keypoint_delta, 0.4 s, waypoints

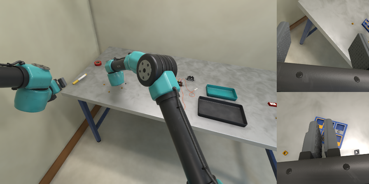R -156 581 787, -14 48 87, 99 -2 16, 8. L -395 409 466, -25 47 85, 91 -18 37, 94. Camera 655, 0 69 72, 100 0 0

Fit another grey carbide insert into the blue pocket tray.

R500492518543532487535532476 L500500500
